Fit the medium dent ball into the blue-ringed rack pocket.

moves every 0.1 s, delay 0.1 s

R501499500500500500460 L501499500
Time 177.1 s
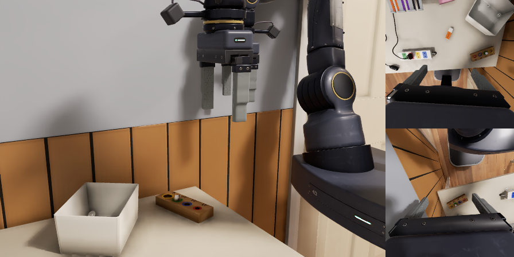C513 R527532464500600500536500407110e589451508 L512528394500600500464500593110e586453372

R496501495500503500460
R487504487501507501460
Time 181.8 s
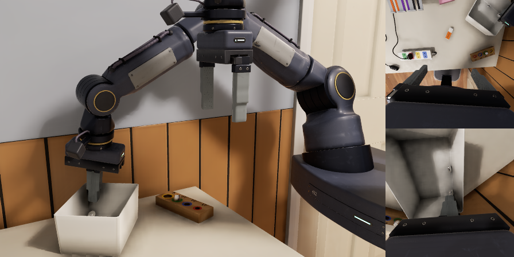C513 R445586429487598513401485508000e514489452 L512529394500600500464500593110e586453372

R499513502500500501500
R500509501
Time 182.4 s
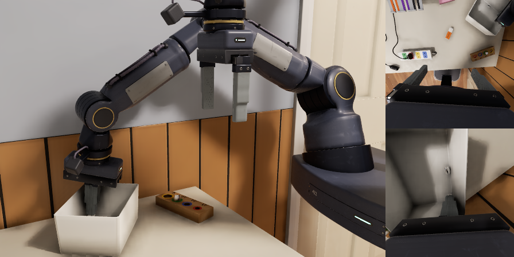C513 R445590429486598513402484508000e513491452 L512528394500600500464500593110e586453372

R504501501
R511502500
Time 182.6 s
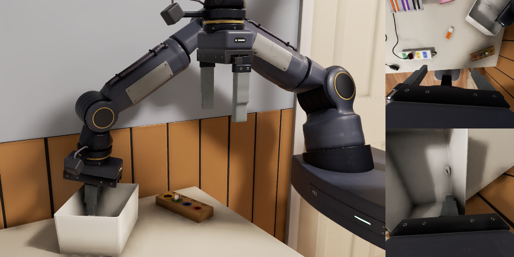C513 R445590430486598513402484508000e513490452 L512528394500600500464500593110e586453372

R518502499
R520499499
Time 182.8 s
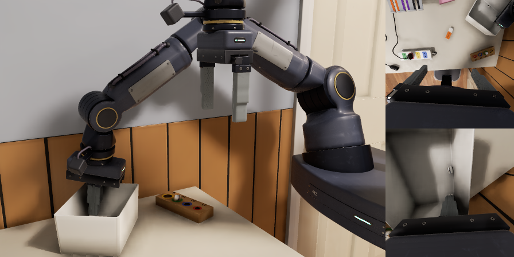C513 R448590429485598513402484508000e514488452 L512528394500600500464500593110e586453372

R518492499
R510478500
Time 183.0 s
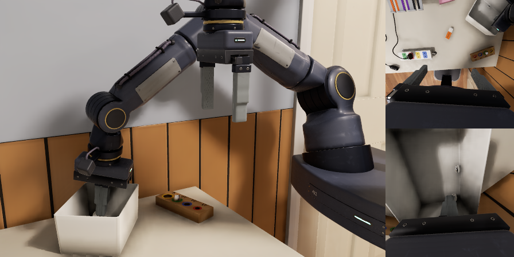C513 R452589429486598513402485508000e516485452 L512529394500600500464500593110e586453372

R502469500
R499476500
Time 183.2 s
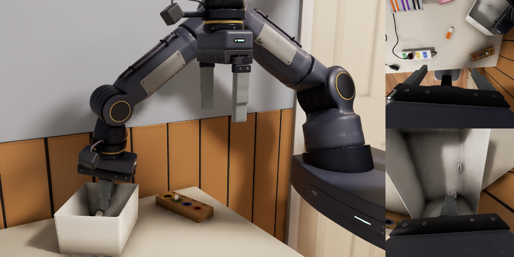C513 R452581429485598513402484508000e518482453 L512528394500600500464500593110e586453372

R500489500
hold
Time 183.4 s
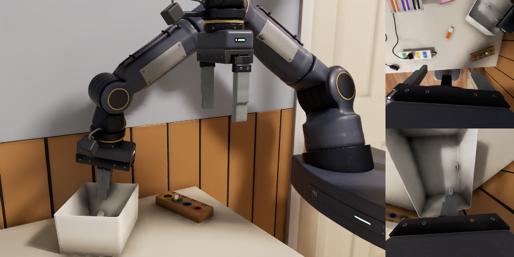C513 R452580429486598513401485508000e519481453 L512528394500600500464500593110e586453372

hold
hold
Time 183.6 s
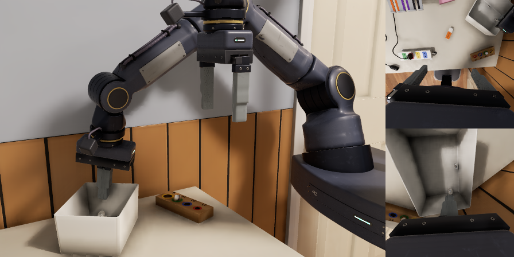C513 R452580429486598513401485508000e519481453 L512528394500600500464500593110e586453372

R500505499500499497522
R498510499500497494500
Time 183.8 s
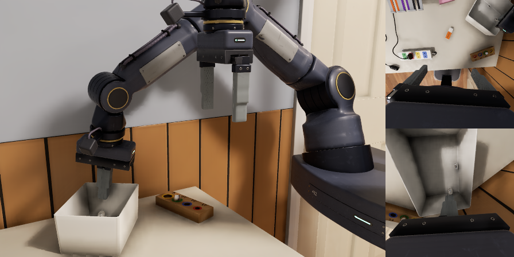C513 R452582429488598513401487507000e518482453 L512528394500600500464500593110e586453372

R497513499500496493500
R497513499499496493500
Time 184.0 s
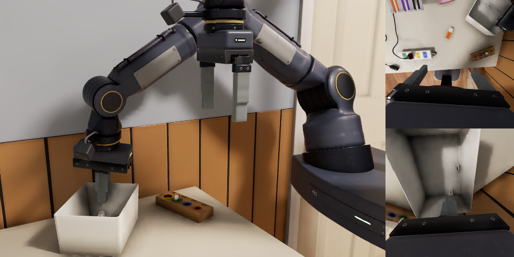C513 R451584429492599513400491505000e516486453 L512528394500600500464500593110e586453372

R498512499499496493500
R499512500499496494500
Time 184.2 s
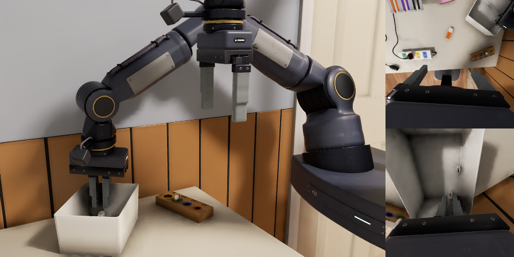C513 R450587428498599512400498501022e513490453 L512528394500600500464500593110e586453372

R500511499500498496500
R500510500
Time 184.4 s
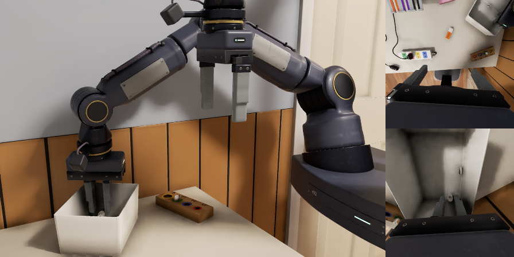C513 R450589429500599512400500500022e511493453 L512528394500600500464500593110e586453372

R501509500
R501508500
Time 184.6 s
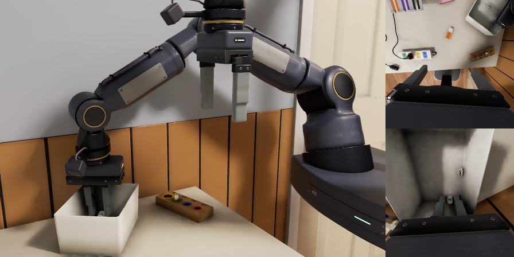C513 R450591428500599512400500500022e511494453 L512528394500600500464500593110e586453372

hold
R501501500
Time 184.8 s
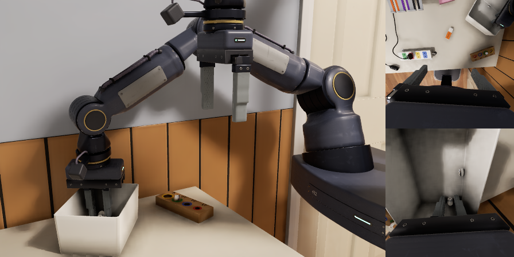C513 R450593428500599512400500500022e511495452 L512528394500600500464500593110e586453372

hold
hold
R501499500500499500478
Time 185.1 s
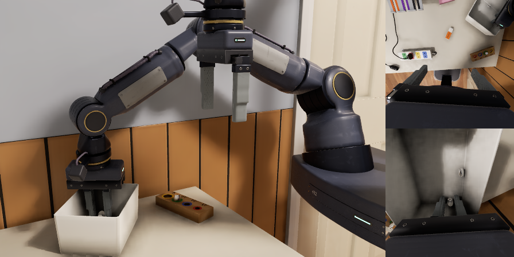C513 R450593428500599512400500500022e511495452 L512528394500600500464500593110e586453372

hold
hold
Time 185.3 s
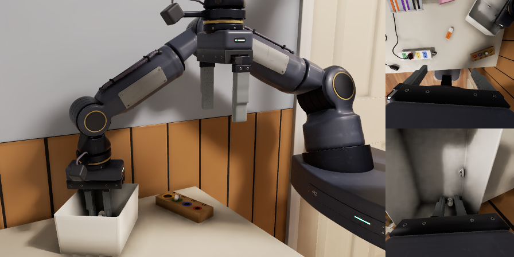C513 R450593428500599512400500499013e511495453 L512528394500600500464500593110e586453372

hold
hold
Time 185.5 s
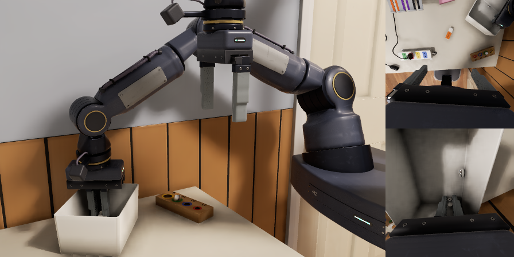C513 R450593428500599512400500499013e511495453 L512528394500600500464500593110e586453372

hold
R502488498
R505475496498501501500
R511461493495501502500
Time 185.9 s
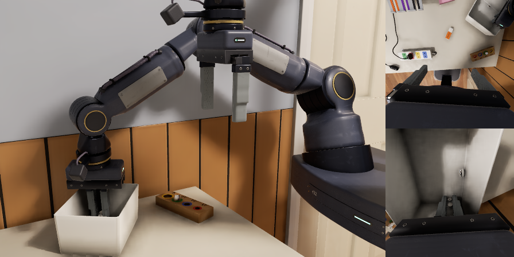C513 R450590428500599512400500499013e512492453 L512529394500600500464500593110e586453372

R517456492493502502500
R523457492490504504500e521459523
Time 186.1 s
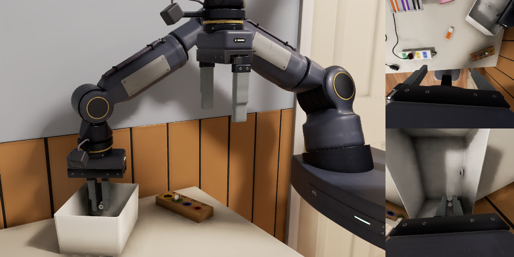C513 R453582427498600508400498500013e516484456 L512528394500600500464500593110e586453372

R528466494488506505500
R529477499487508507500
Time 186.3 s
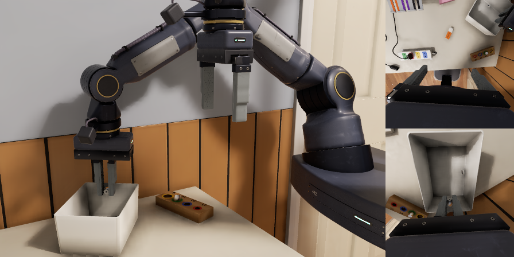C513 R459572425494600498400494505013e521475462 L512528394500600500464500593110e586452372

R528485502488509508500
R527491504488510509500
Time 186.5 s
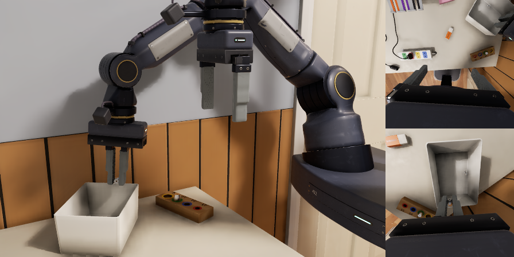C513 R463570425490599492401491511013e527468467 L512528394500600500464500593110e586453372

R525495504489511510500
R523498504489512511500
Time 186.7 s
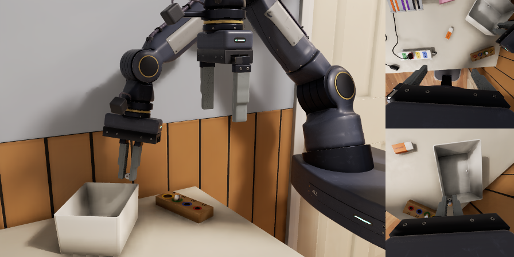C513 R468568426482597484403485519013e532463471 L512528394500600500464500593110e586453372

R519498504489512511500
R515498503488512510500
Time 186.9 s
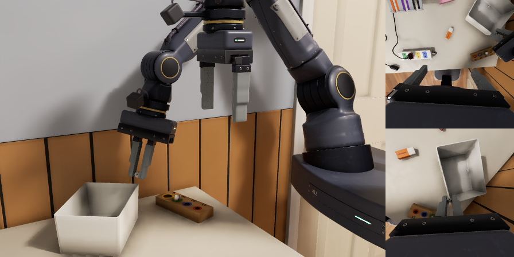C513 R474568427471593478407478531013e537459473 L512528394500600500464500593110e586453372

R511498502488511510500
R507497500488511510500
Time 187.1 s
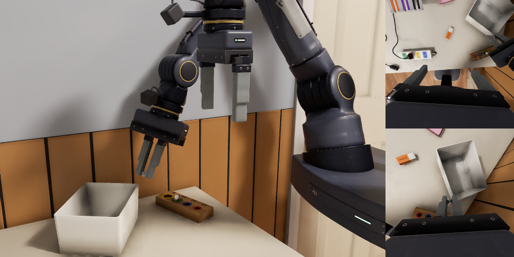C513 R476568427462588472412475540013e541457474 L512528394500600500464500593110e586453372

R504497498487511511500
R502497498487511510500
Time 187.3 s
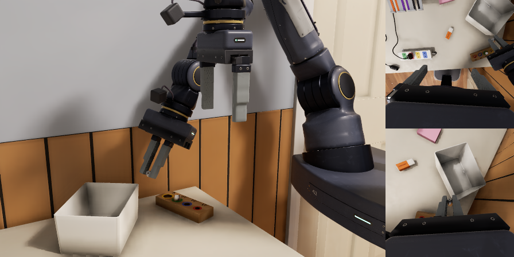C513 R477567427454583468417473550013e543456472 L512528394500600500464500593110e586453372

R502498499487511510500
R502498500486510509500e495504501
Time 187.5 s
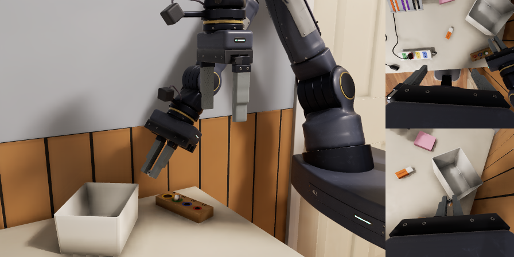C513 R477567427448578465422473556013e543456471 L512528394500600500464500593110e586453372

R505500502486510508500e489507508
R508502505486510507500e485509512
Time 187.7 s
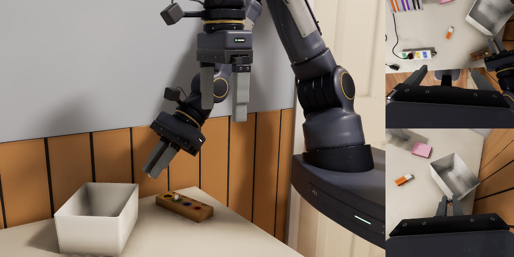C513 R477567427440571462428474564013e541457472 L512529394500600500464500593110e586453372

R512504506486509506500e483511509
R515506508486508505500
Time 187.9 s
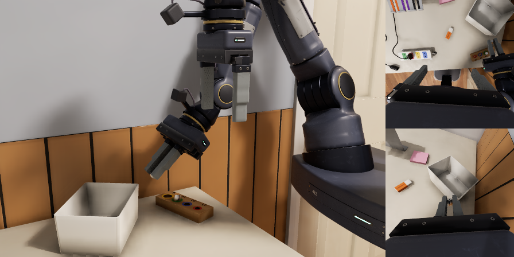C513 R479567428434564460434478572013e538459474 L512528394500600500464500593110e586453372

R518508509487507504500
R519509509488507504500e476518504
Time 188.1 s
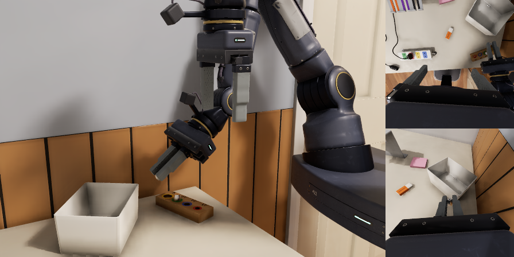C513 R482569430430558457439483577013e534461476 L512528394500600500464500593110e586453372

R519510509489507504500e472523507
R519511510490507503500e470528510
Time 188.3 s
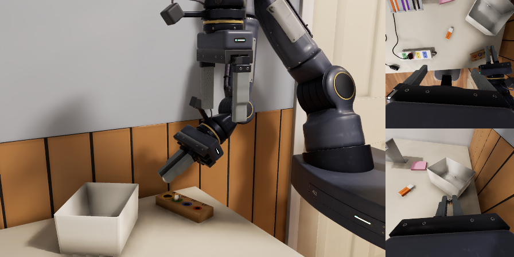C513 R487572432426551457444489582013e529466477 L512528394500600500464500593110e586453372

R518511509491506503500e468533511
R516512508491505504500e466539510
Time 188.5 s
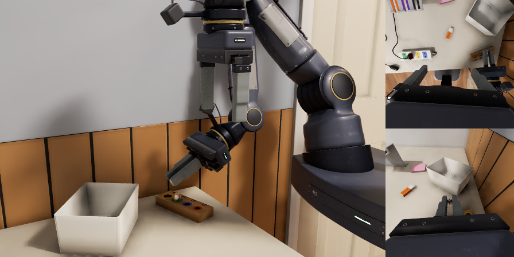C513 R489573434424548457447493585013e523471479 L512528394500600500464500593110e586453372

R500500500500500500500
R500499501
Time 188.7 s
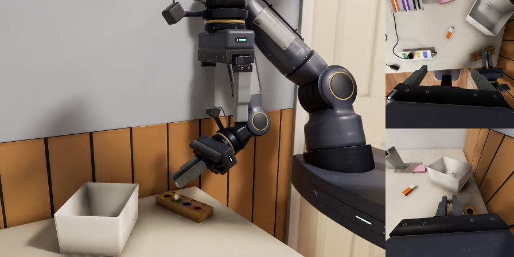C513 R490574434423547457448493585013e523472479 L512529394500600500464500593110e586453372

hold
hold
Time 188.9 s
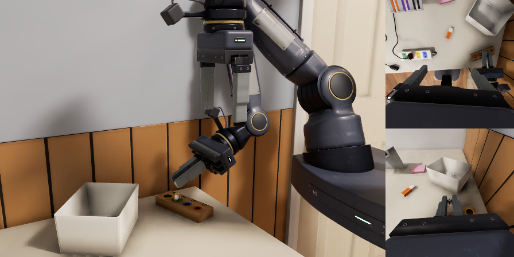C513 R490574434423547457448494585013e523471479 L512529394500600500464500593110e586453372

hold
R501499500501501501500
R502500500504505504500
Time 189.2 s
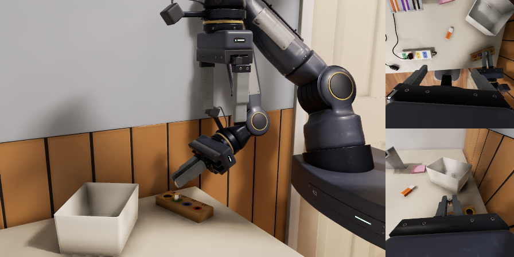C513 R490574434423547457448493585013e523471478 L512528394500600500464500593110e586453372

R504502500508511506500
R505503500509515507500
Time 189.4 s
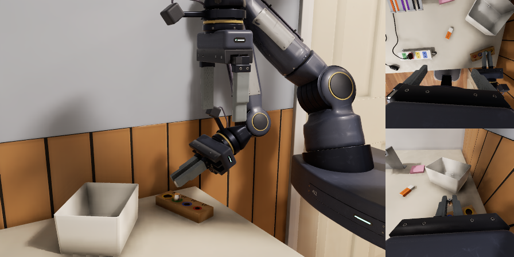C513 R490574434420546462453489587013e521473472 L512528394500600500464500593110e586453372

R506503501508517506500
R506504503505519505500
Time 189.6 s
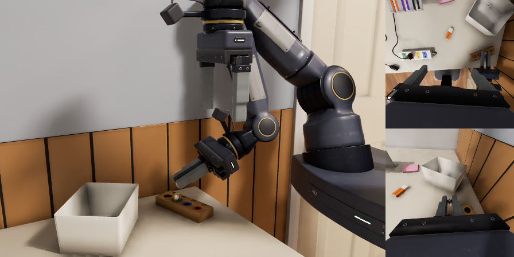C513 R491575434414544474463481591013e520477463 L512528394500600500464500593110e586453372

R506505504503520504500
R506506504500520504500
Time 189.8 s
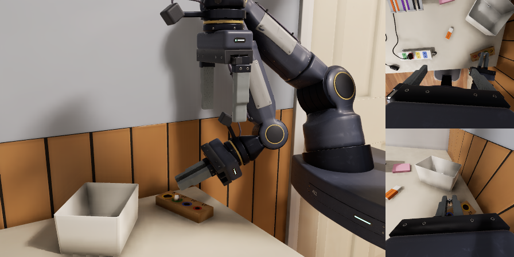C513 R493576435409541491480477595013e518480456 L512528394500600500464500593110e586453372

R506506504497519504500
R506506505495519503500
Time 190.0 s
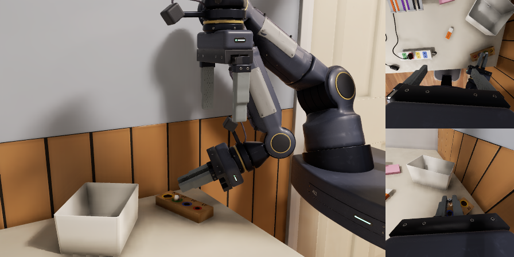C513 R493577436408539500490478597013e517485451 L512528394500600500464500593110e586453372

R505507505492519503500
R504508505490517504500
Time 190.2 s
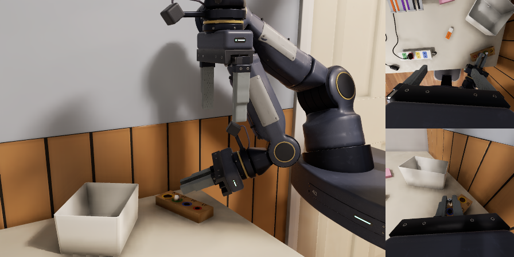C513 R494578437408538511504482598013e516488448 L512528394500600500464500593110e586453372

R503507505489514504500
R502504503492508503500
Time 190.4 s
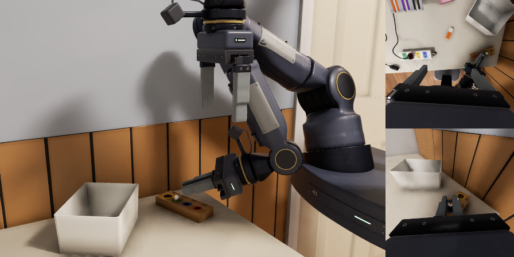C513 R495580438409536519516489598013e514492446 L512528394500600500464500593110e586453372

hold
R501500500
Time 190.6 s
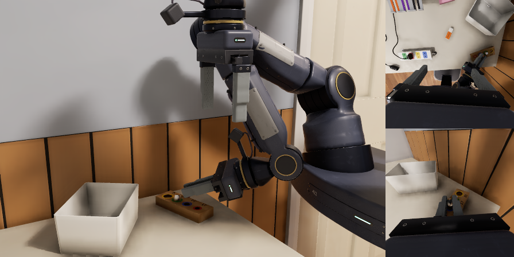C513 R495581438409536521521495598013e514493446 L512528394500600500464500593110e586453372

hold
R501500500
R500503500500499501500
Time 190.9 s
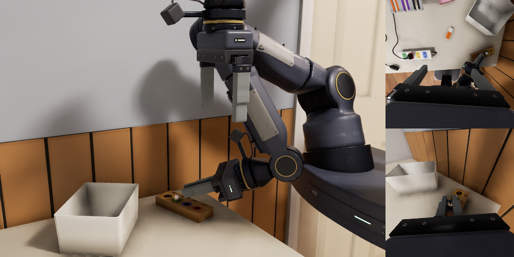C513 R495581438409536521521495598013e514494446 L512528394500600500464500593110e586453372

R500506500500499502500
R500507500500499503500
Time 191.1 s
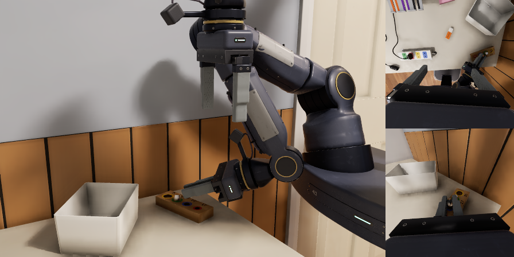C513 R495583438408535520520495598013e513496445 L512528394500600500464500593110e586453372

R500506499500498502500
R500505500500499501500
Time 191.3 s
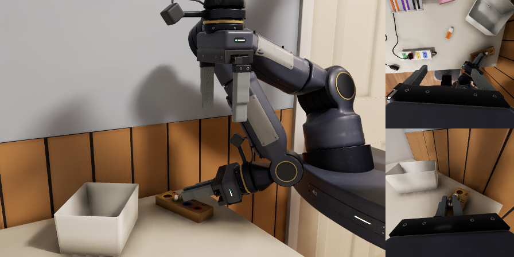C513 R495584438408533520519495598013e513498444 L512528394500600500464500593110e586453372

R500504500e500504496
R501504500e501503495
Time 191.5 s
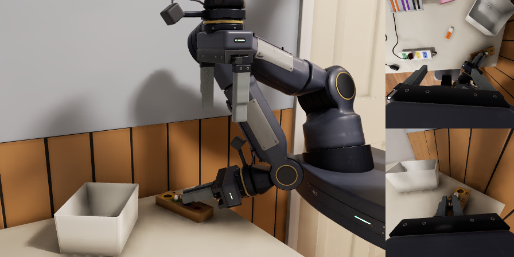C513 R495585438407533519519495598013e513499443 L512528394500600500464500593110e586453372

R501504500
hold
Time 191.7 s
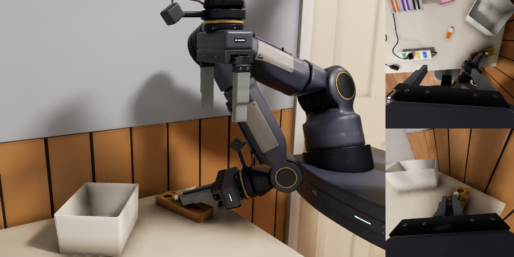C513 R495586438407533519519495598013e513500442 L512529394500600500464500593110e586453372

hold
hold
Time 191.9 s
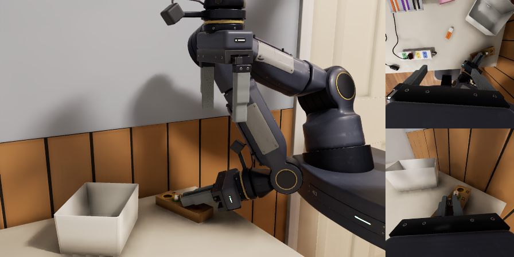C513 R495586438407533519519495598013e513500442 L512528394500600500464500593110e586453372

R501500500500500500510
R501500500500500500508
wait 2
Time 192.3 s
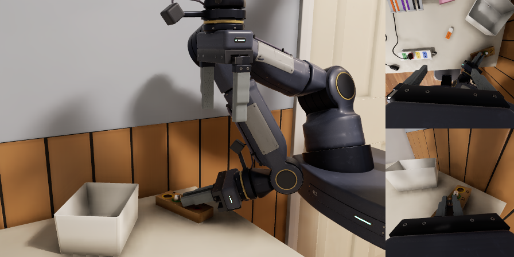C513 R495586438407532519519495598020e513500442 L512528394500600500464500593110e586453372

hold
hold
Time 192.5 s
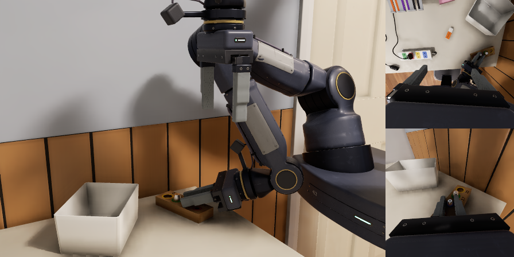C513 R495586438407532519519496598020e513500442 L512528394500600500464500593110e586453372

hold
hold
R501492501
